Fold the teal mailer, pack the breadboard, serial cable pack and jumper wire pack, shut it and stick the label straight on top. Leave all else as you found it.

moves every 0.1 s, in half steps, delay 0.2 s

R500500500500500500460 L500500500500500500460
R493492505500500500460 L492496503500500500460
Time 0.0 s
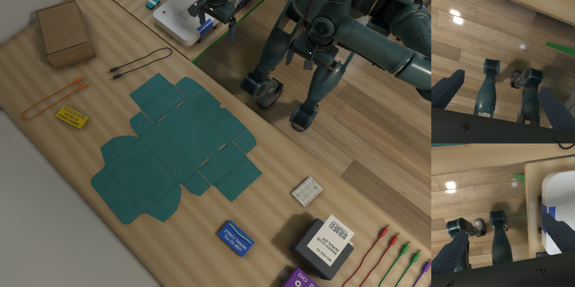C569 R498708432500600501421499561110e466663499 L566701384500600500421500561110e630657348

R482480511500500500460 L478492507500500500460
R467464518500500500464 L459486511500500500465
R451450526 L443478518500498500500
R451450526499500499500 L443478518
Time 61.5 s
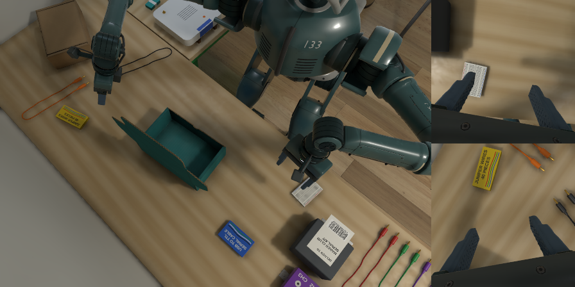C569 R405708372462592502506500600076e434668445 L555708304485598487435500576081e637666303

R419504472500546500500 L549552487
R422512475500542500500 L530540491501500499500
R430534484500530500500 L513522496
R439552491500516500500 L504508499
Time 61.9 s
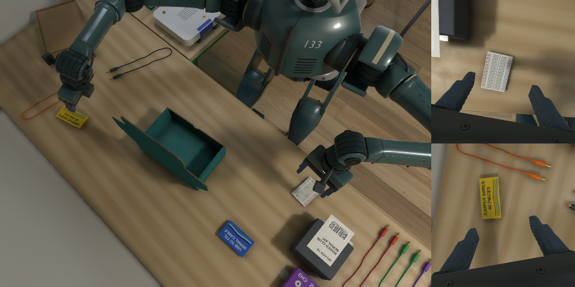C569 R389708367465593514537500593076e434667432 L566716301486598489436500577081e647670308

R453552497
R470542500500500503500
R486524500
hold
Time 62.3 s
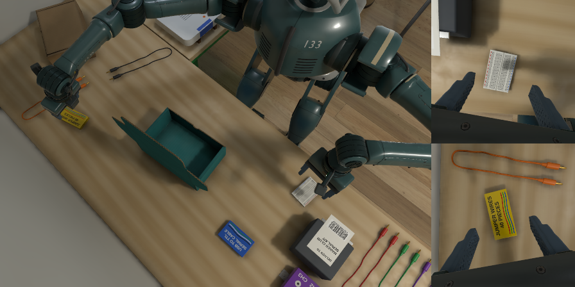C569 R377718366468593518548499588076e435670420 L567718301487599489436500577081e649671309

hold
hold
hold
hold
hold
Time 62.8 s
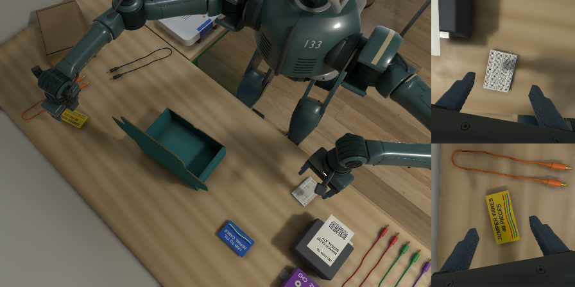C569 R376720366467593518547500588076e435671419 L567718301487599489436500577081e649671309

L501498501
hold
L500500500
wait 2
R496516501 L501518499
R492534500 L503536497
R489554500 L503556494
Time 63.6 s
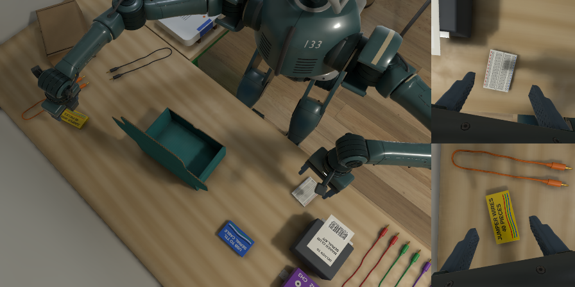C569 R376720366467593518547500588076e435672419 L567718301487599489436500577081e649672309

R486564500 L503566494
R486558502 L503560494
R491540503 L502544496
R496524501 L499528499
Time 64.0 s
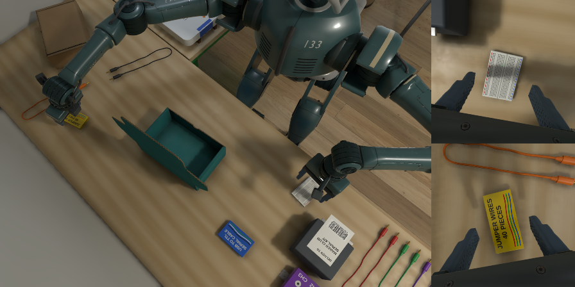C569 R373732366467593518547500588076e436677417 L568731300487599489436500577081e650676309

R497516500 L499516499
R499508501
L500502500
hold
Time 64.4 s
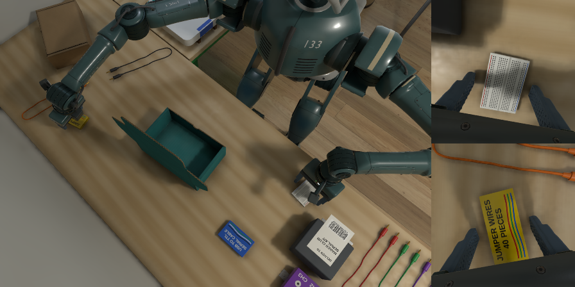C569 R372737366467593518547500588076e436679416 L568736299487599489436500577081e649677309

R500500500500500500497 L500500500500500500497
hold
R500500500500500500497 L500500500500500500497
L500500500500500500497
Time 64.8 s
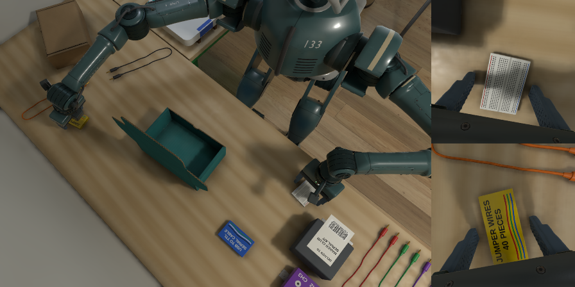C569 R372737367467593518547500588073e436679416 L568736299487599489436500577080e649677309

R500500500500500500497 L500500500500500500497
L500500500500500500497
R500500500500500500497 L500500500500500500497
L500500500500500500497
